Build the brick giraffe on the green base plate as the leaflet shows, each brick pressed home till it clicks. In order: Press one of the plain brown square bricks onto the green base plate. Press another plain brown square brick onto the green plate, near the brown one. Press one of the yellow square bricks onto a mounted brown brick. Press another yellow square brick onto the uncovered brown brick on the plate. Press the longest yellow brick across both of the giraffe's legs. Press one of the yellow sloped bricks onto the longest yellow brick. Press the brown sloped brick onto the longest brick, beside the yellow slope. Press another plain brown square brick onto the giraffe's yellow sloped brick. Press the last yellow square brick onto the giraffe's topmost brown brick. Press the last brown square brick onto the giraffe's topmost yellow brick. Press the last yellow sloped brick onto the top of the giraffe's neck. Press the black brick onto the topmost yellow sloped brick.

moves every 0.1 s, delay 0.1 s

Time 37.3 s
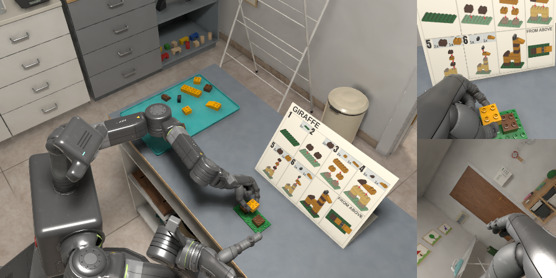C548 R534688337597494525524490404096t515488623i521606624m504606625r487607622l472604602e501770354 L543777422537583457424500435015t515474624i515432625m507456563r490458556l478458551e460746490

L511508484499505499500
L504505494499502499500
hold
hold
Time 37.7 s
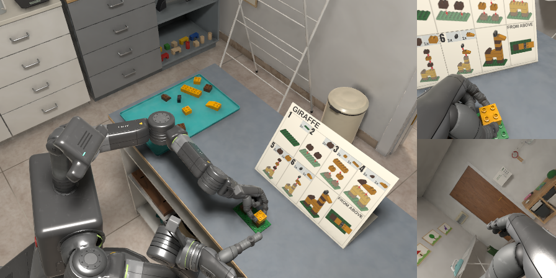C548 R534688337597494525524489404096t515488623i521606624m504606625r487607622l472604602e501770354 L546780417535582455421500438015t515474624i515432625m507456563r490458556l478458551e462748487

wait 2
Lt500488497m500499500r500499500
hold
L498499502
hold
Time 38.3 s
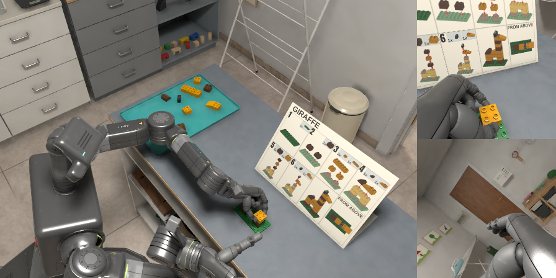C548 R534688337597494525524489404096t515488623i521606624m504606625r487607622l472604602e501770354 L546780417536582455421500438015t515474624i515433625m507455563r490457556l478458550e462748487

hold
hold
L498501501
L498503501
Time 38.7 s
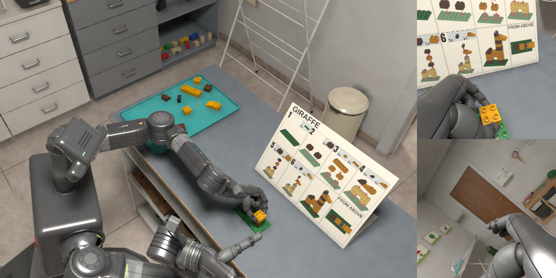C548 R534688337597494525524490404096t515488623i521606624m504606625r487607622l472604602e501770354 L546780418536582455421500438015t515474624i515432625m507455563r490457556l478458550e461748487

L498504501
L498503501
L499503500
L499503500
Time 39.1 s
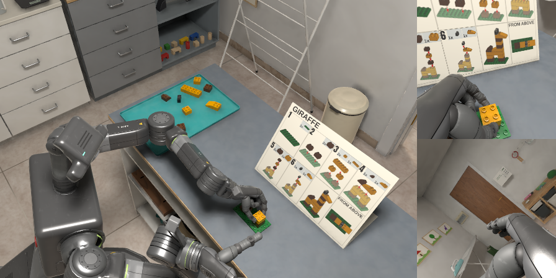C548 R534688337597494525524489404096t515488623i521606624m504606625r487607622l472604602e501770354 L546782418536582455421500438015t515474624i515432625m507455563r490457556l478458550e461749487

hold
hold
hold
L499502501t501480494i503520493l500500501
L499504501t502475491i504526490e501500499
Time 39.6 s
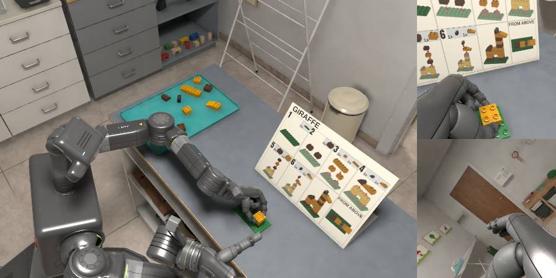C548 R534688337597494525524489404096t515488623i521606624m504606625r487607622l472604602e501770354 L546782418536582455421500438015t515474624i515433625m507455563r490457556l478458551e461750487

L498506501500499500500t502474491e500501500
L498508501t502473491i505527490e500503499
L499510500l501500500e500505499
L499511500500500501500
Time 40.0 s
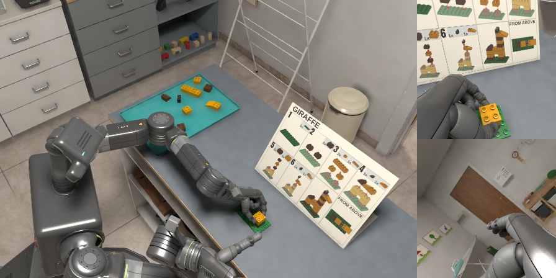C548 R533688337597494525524489404096t515488623i521606624m504606625r487607622l472604602e501770354 L546783418537581455422501438014t516473624i517433625m507455563r490457556l478458551e461750488

hold
hold
L499506499
L499504500
L499503499
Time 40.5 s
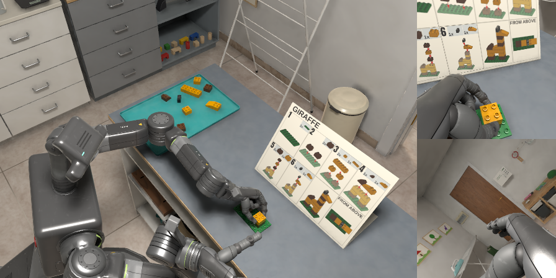C548 R534688337597494525524489404096t515488623i521606624m504606625r487607622l472604602e501770354 L546784418536581455422500438014t517473624i518433625m507455563r490457556l478458551e461750488

hold
hold
L499501500t500476492i501524491
L499499500t500489497i500511497
L499499500t501500500i501500500
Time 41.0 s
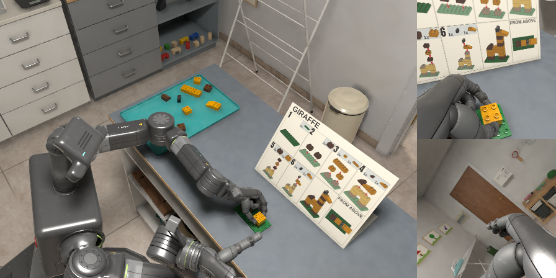C548 R534688337597494525524490404096t515488623i521606624m504606625r487607622l472604602e501770354 L546783418536581455422500438015t516474624i517433625m507455563r490457556l478458551e461750487

Lt501501500i501499500
L498499500t501501500i501499500
Lt500502500i501498500
Lt500504500i501497500
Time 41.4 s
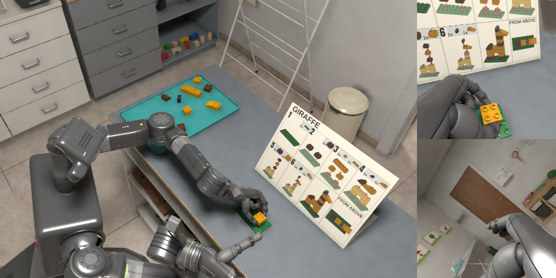C548 R534688337597494525524489404096t515488623i521606624m504606625r487607622l472604602e501769354 L546783418536582455422500438019t517476624i518430625m507455563r490457556l478458551e461750487

Lt499508500i499492500m500501505r500501502l501502502
Lt499506500i498494500m500502507r500502506l500501503
L499496501t499504500i497496500m500502507r500501504l500502505
L498485503500499500500m500500506
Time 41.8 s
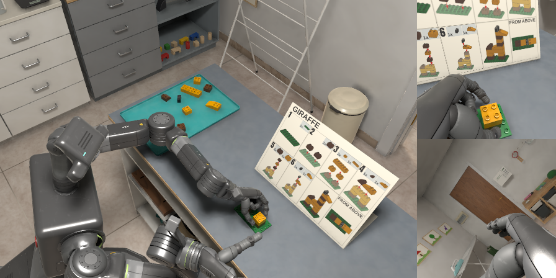C548 R534688337597494525524489404096t515488623i521606624m504606625r487607622l472604602e501769354 L546783418536582455422500438028t516483624i517423625m507457570r490459561l478460554e461750487

L494476509500497500500r500500502
L485477525499492499500t499500500m499500503l500500502e493488519
L476485541499487499500r500500502e487492530
L472492551499484499500m500500501r500500502l501500502e483497535
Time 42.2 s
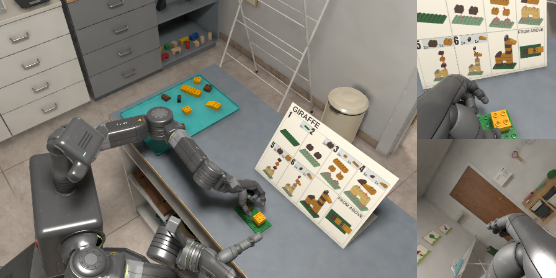C548 R534688337597494525524489404096t515488623i521606624m504606625r487607622l472604602e501769354 L541775427541581458429500430028t515483624i515423625m506457574r490459563l478460558e459746495

L471494552499483499500r500500502e482500534
L471495550499483499500r500500502e481501532
L471496550499484499500l500500501e479501530
L471497551500484499500r500501501e477500529
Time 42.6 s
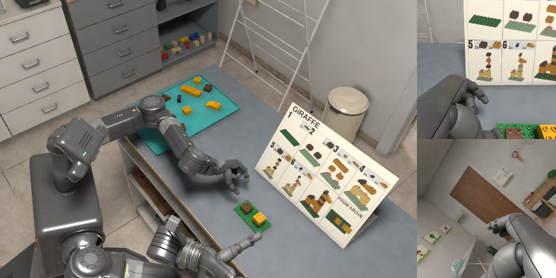C548 R534688337597494525524489404096t515488623i521606624m504606625r487607622l472604602e501769354 L530773448551580468447500415029t515483624i515423625m506456574r490459565l479461559e450746508

L471498551500483499500r500501501e477501528
L472498550499483499500e476502526
R499499501 L473498550499484499500e475502525
L472498551500484499500e473501525
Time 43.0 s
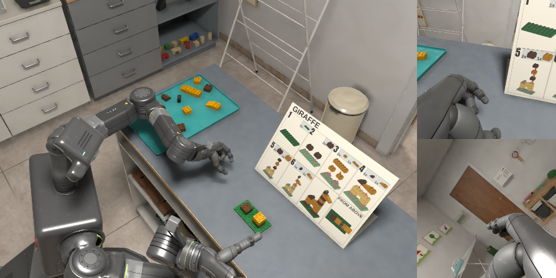C548 R534688337597494525524489404096t515488623i521606624m504606625r487607622l472604602e501770354 L519772469559578480468500405029t515483624i515423625m506456574r490460566l478461559e440746520

L471500551500483499500e472502523
L472499550500483499500e471501522
L472499549500484499500e471501519
L472501549500484499500e470502518
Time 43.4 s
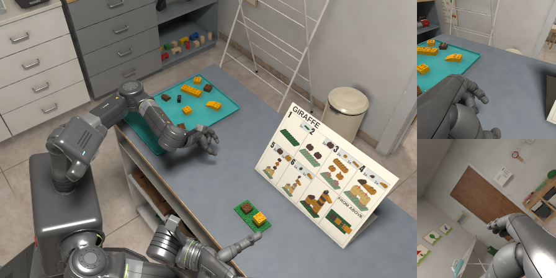C548 R533688337597494525524489404096t515488623i521606624m504606625r487607622l472604602e501770354 L507773490563577494491500400029t515483624i515423625m506456574r490460566l478461560e428747529

L473500549500483498500e469501517
L473500550500483498500e468500516
L473500550500484499500e468500514
L472501549501484499500e468501512
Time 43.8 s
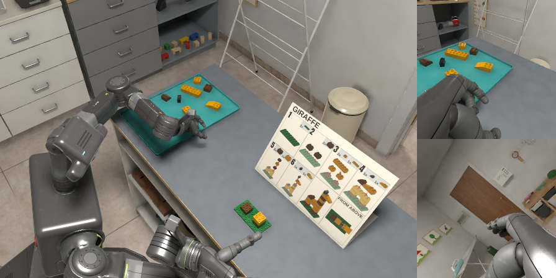C548 R533688337597494525524489404096t515488623i521606624m504606625r487607622l472604602e501770354 L497773512565576509514500401029t515483624i515423625m506456574r490460566l478461560e414747536

L472502549501483499500e469501510
L473503549501483499500e471500508
L474504548500484499500e471500507
L474505548501484499500e471501506
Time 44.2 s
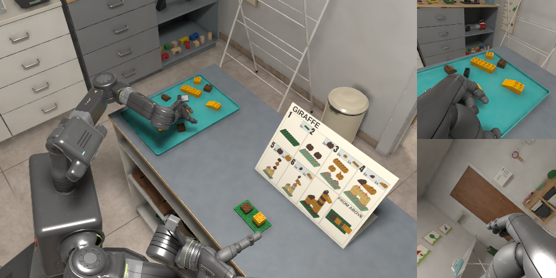C548 R533688337597494525524489404096t515488623i521606624m504606625r487607622l472604602e501770354 L485774532562575524537500407029t515483624i515423625m506456574r490460566l478461560e401747540

L475507546501484499500e473501505
L480510537501487499500
L486511525501490499500
L492506512
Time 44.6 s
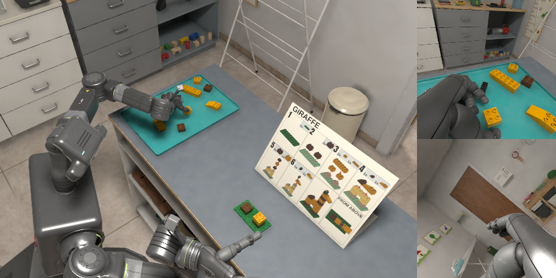C548 R533688337597494525524489404096t515488623i521606624m504606625r487607622l472604602e501770354 L477779549557573537554500416029t515483624i515423625m506456574r490460566l478461560e392748541

L497501503500498500500
hold
hold
hold
hold
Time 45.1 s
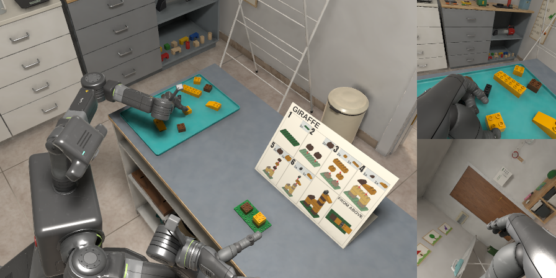C548 R533688337597494525524489404096t515488623i521606624m504606625r487607622l472604602e501770354 L476779550557573538555500417029t515483624i515423625m506456574r490460566l478461560e392748541

L500498499
L501498498
hold
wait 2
L504506502
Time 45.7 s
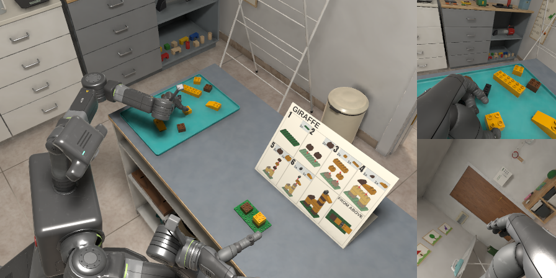C548 R533688337597494525524489404096t515488623i521606624m504606625r487607622l472604602e501770354 L477779550557573538555500417029t515483624i515423625m506456574r490460566l478461560e393748541

L508513504501500499500
L508517504
L504515503
L501512501
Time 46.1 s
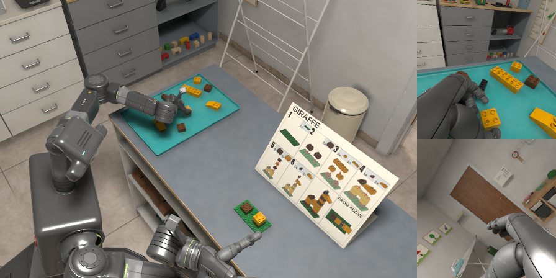C548 R534688337597494525524489404096t515488623i521606624m504606625r487607622l472604602e501770354 L480785552557573538555500417029t515483624i515423625m506456574r490460566l478461560e394750540

L500509500
L500504499
L499501499
hold
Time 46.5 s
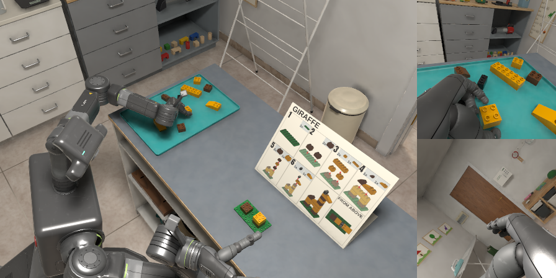C548 R533688337597494525524489404096t515488623i521606624m504606625r487607622l472604602e501770354 L480788552557573538555500417029t515483624i515423625m506456574r490460566l478461560e395751540

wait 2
Lt500495500i500505500
Lt500489500i500511500
Lt500489500i500511500
Lt500497500i500503500m500500499
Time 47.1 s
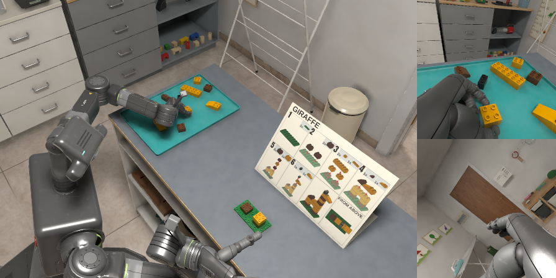C548 R533688337597494525524489404096t515488623i521606624m504606625r487607622l472604602e501770354 L480788552557573538555500417016t515475624i515431626m506456574r490460566l478461560e395751540

Lt501493498i501507498m500500497r500500498l501500498
Lt501487497i501512496r500500497
L500493498m500500497r500500497l501500497
L502481494500502500500t501487497i502513497m500500497r500500497
L507475483500507500500m500500497r500500497l500500498e505492500
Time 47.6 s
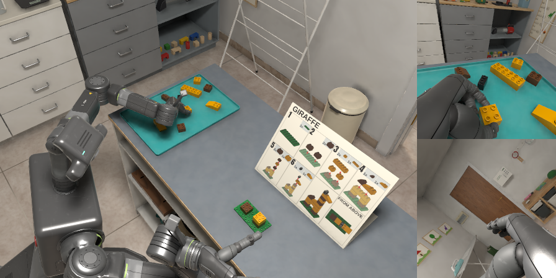C548 R533688337597494525524489404096t515488623i521606624m504606625r487607622l472604602e501770354 L480785551557573538554500416015t515474624i515433625m507456570r490460562l479461556e395751540

L514478467500513500500t501487497m500500497r500500497l500500498e510492499
L520485455500517500500m500500497r500500497l500500498e516495498
L522489450500518500500e520498497
L523492450500518500500m500500497r500499497l500499498e524500495
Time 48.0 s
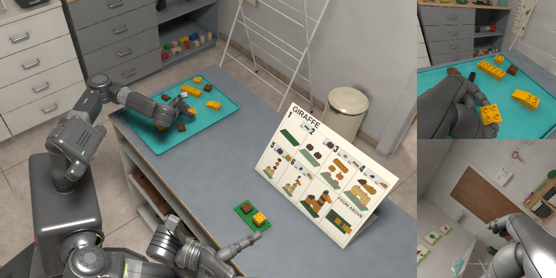C548 R533688337597494525524489404096t515488623i521606624m504606625r487607622l472604602e501770354 L488779534564573525535500406015t515474624i516433625m507456566r490460559l479460554e401748540

L523492450500519500500e524501494
L523493450500519499500e524501493
L523494449500519499500m500499498r500499499l500499498e525500492
L522495450500518500500e527500490
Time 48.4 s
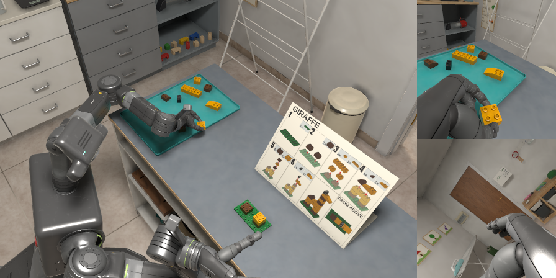C548 R533688337597494525524489404096t515488623i521606624m504606625r487607622l472604602e501770354 L498776513568573507510501400015t515474624i516433625m507456564r490459557l478459552e411748537

L523496449500518500500e528500489
L523496450500518500500r499499499e527501489
L524496450499519500500e527501487
L523497451499518500500e526501486
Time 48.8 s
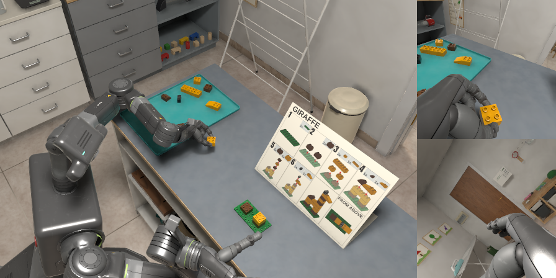C548 R534688337597494525524489404096t515488623i521606624m504606625r487607622l472604602e501770354 L508775491567573489484500401015t515474624i516433625m507455563r490458556l478459551e423749532

L523497450500518499500e526500484
L523498450500519499500e526500483
L523498450500519499500e525501483
L524499451500518500500e525501481
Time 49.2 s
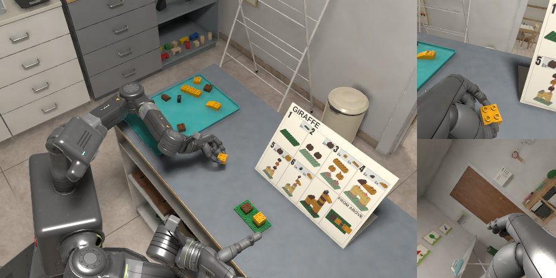C548 R534688337597494525524489404096t515488623i521606624m504606625r487607622l472604602e501770354 L518775470563573472458500409015t515474624i516433625m507455563r490458556l478459551e433749525

L524499450500518500500e525501479
L523501451500518500500e523502479
L523502451499518499500e522503478
L524503452499518499500e521502477
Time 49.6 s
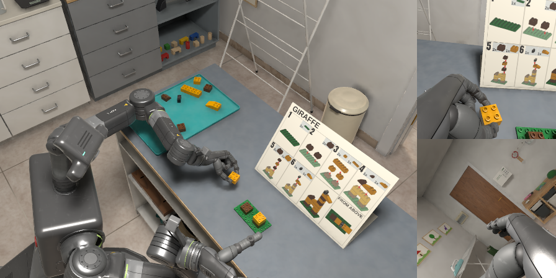C548 R534688337597494525524489404096t515488623i521606624m504606625r487607622l472604602e501770354 L528775449553573457436500423015t515474624i516433625m507455563r490458556l478459551e444749516

L523505453500518500500e521503475
L519507460500515500500e517505478
L513509472500511499500e511506484
L507508485499507499500
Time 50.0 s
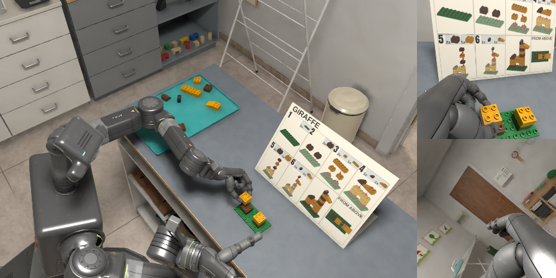C548 R534688337597494525524490404096t515488623i521606624m504606625r487607622l472604602e501770354 L536778431543573446421501438015t515474624i516433625m507455563r490458556l478459551e451750507

L502503495
hold
Lt502486497i501512497r500499500
hold
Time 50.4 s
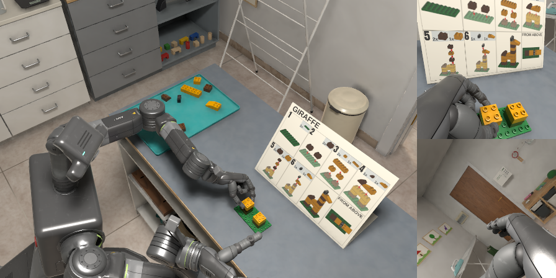C548 R534688337597494525524489404096t515488623i521606624m504606625r487607622l472604602e501770354 L537779430542572445420500440015t515474624i516433625m507455563r490458556l478459551e451751506

hold
hold
L498499502
L498499503
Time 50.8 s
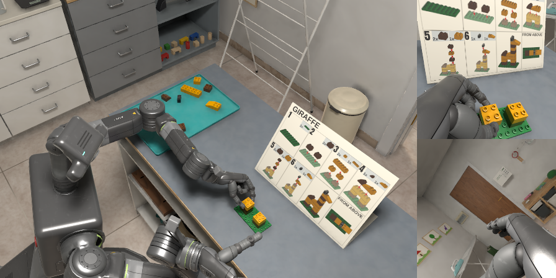C548 R534688337597494525524490404096t515488623i521606624m504606625r487607622l472604602e501770354 L537779430542572445420500440015t516474624i516432625m507455563r490457556l478459551e451751506

hold
hold
hold
L498502500501501501500
L498505500501502501500
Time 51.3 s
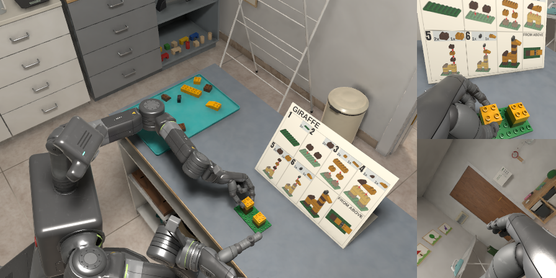C548 R534688337597494525524489404096t515488623i521606624m504606625r487607622l472604602e501770354 L537780430541573445420500441015t516474624i516432625m507455563r490457556l478459551e451751507

L499506500
L499505500
L499503500
L499502500
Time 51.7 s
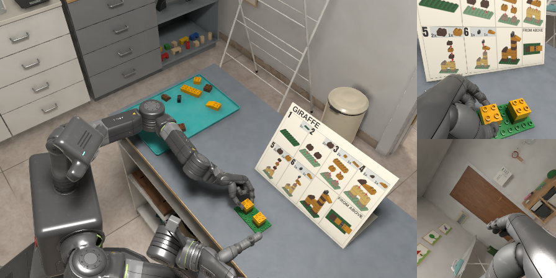C548 R534688337597494525524489404096t515488623i521606624m504606625r487607622l472604602e501770354 L536782430540573445419500442015t516474624i516432625m507455563r490457556l478459551e451753507

hold
L499502500
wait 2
L499500501
L499499501500500500500
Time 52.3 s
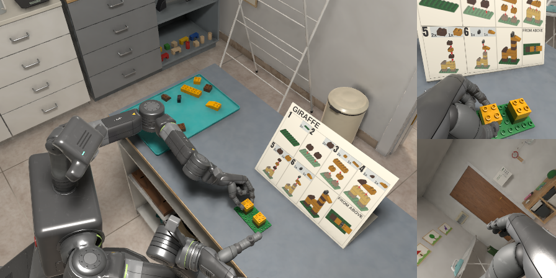C548 R534688337597494525524489404096t515488623i521606624m504606625r487607622l472604602e501770354 L536782430540573444419500442015t516474624i516432625m507455563r490457556l478459551e451753507

hold
Lt499487497
L498501501
L498502501
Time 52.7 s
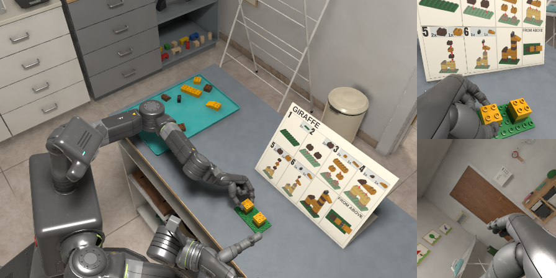C548 R534688337597494525524490404096t515488623i521606624m504606625r487607622l472604602e501770354 L536782430540573444419500442015t516474624i516432625m507455563r490457556l478459551e451753507

L499503501
hold
hold
L499504501t500484495i502516495
L499505501t501475491i503525491
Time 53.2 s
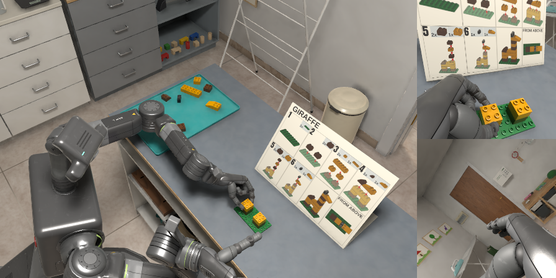C548 R533688337597494525524489404096t515488623i521606624m504606625r487607622l472604602e501770354 L536782430540573444419501442015t516474624i516432625m507455563r490457556l478459551e450753507

L499507501t501474491i504526491
L499509501t501473490i504527490
L499510500
L499510500
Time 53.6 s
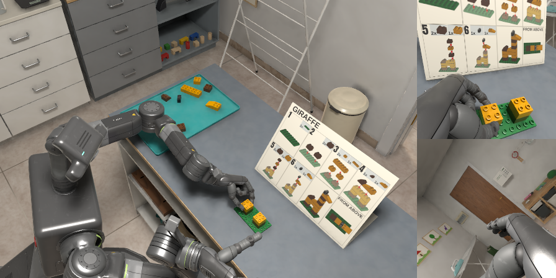C548 R533688337597494525524489404096t515488623i521606624m504606625r487607622l472604602e501770354 L536783430541572444419501442014t517473624i515433625m507455563r490457556l478459551e450754507

L499511501
L499510501
L499508501
L499505501
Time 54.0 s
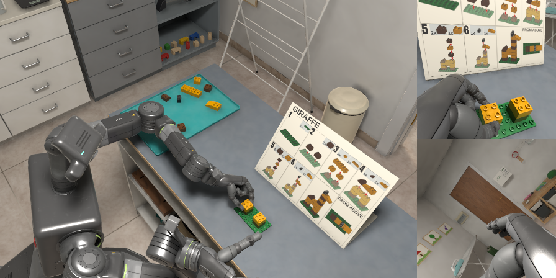C548 R533688337597494525524489404096t515488623i521606624m504606625r487607622l472604602e501770354 L536784430541572444418501442014t518473624i515433625m507455563r490457556l478459551e450755507

hold
hold
hold
L499502501t500486496i502514496e501497500
L499500501t500501500i500501500e501495500
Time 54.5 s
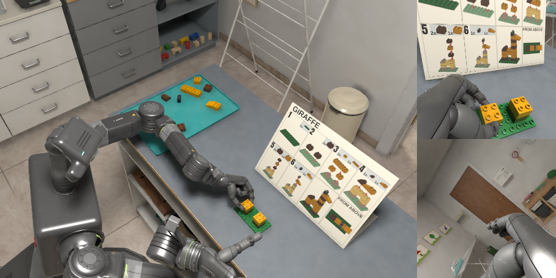C548 R534688337597494525524489404096t515488623i521606624m504606625r487607622l472604602e501770354 L536784430541572444418501442014t517473624i515433625m507455563r490457556l478459551e450754507

L499499501i500499500
Lt500501500i500498500
Lt500501500i500498500
Lt500502500i500498500
Lt499508500i500493500m500501504r500500503l500500502
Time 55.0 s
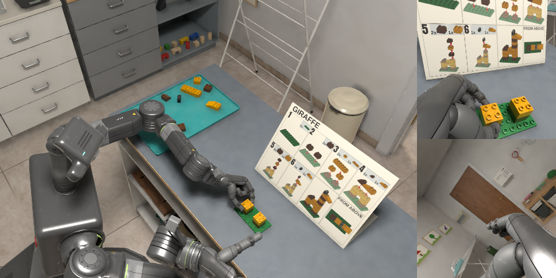C548 R534688337597494525524489404096t515488623i521606624m504606625r487607622l472604602e501770354 L536784431540573444419500442019t517476624i515430625m507455563r490457556l478459551e450753507

Lt498507500m500502507r500501504l500501503
Lm500502507r500503505l501502506
L498496501m500500506r500502505l500501503
L497485503m500499504r500500504l500500502
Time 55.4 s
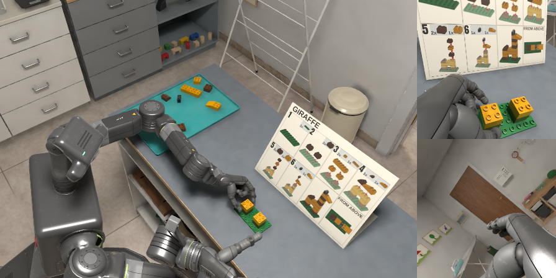C548 R534688337597494525524489404096t515488623i521606624m504606625r487607622l472604602e501770354 L536783431540573444419500442028t516483624i515423625m507457571r490460562l478460556e450753507

L495476510500499500500m500499503r500499503l500500502
L489477528501498501500r500500502
L483486545502496501500r500500502e476489531
L480491555502496501500r500501501l501500501e468490536
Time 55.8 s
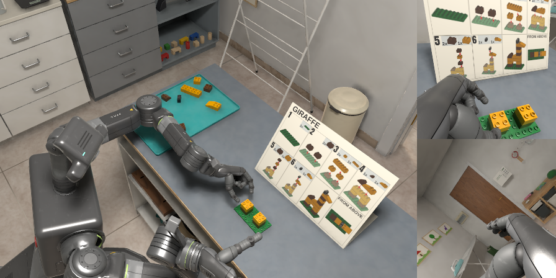C548 R534688337597494525524490404096t515488623i521606624m504606625r487607622l472604602e501770354 L533775441541574447421501439029t516483624i515423625m507456574r490459565l478460558e445748514

L479495555501496502500l501500501e465493534
L480494555501496502500e463495531
L479496555502496502500l500500501e461495529
L479497555502496502500e461495526
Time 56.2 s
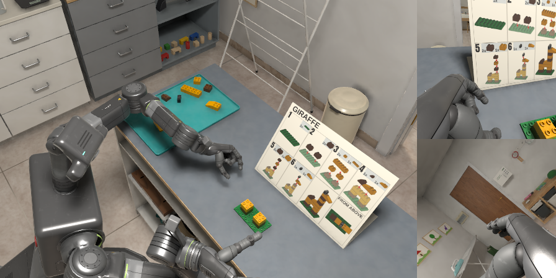C548 R533688337597494525524489404096t515488623i521606624m504606625r487607622l472604602e501770354 L523774467543576451425500434029t516483624i515423625m507456574r490460566l479460559e430746528

L479497554502496502500e460496523
L480497555502495502500e460497520
L480497554502496501500e460496517
L480498555502496501500e459497515
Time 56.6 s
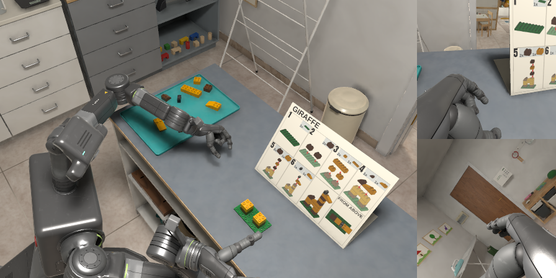C548 R533688337597494525524489404096t515488623i521606624m504606625r487607622l472604602e501770354 L515773490544578456429500430029t516483624i515423625m507456574r490460566l478460559e413744536

L480498555502496502500e461497512
L480498554502495502500e463497509
L480499553502495502500e465498507
L480498554501496502500e466498505
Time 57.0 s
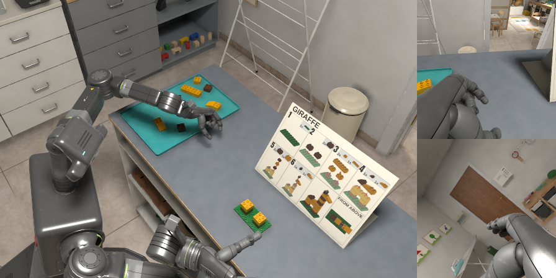C548 R533688337597494525524489404096t515488623i521606624m504606625r487607622l472604602e501770354 L507773513544581461434500425029t516483624i515423625m507456574r490460566l478460559e397743540

L479499555501496502500e469498503
L480499554502496502500
L480500553502495502500
L480500553502495502500
